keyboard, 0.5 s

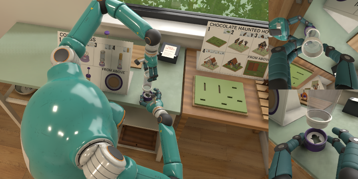R 97 928 706, -30 33 89, 92 -16 37, 58, tips 0 -28 147, 12 54 146, -12 39 147. L 96 786 731, 0 100 -1, -38 1 92, 41, tips 0 29 145, 12 -29 146, -12 -29 146. Base. Camera 954, 2 78 63, 100 -3 0

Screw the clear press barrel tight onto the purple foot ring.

R> x15 L> d6 f25 s12 q10 x15
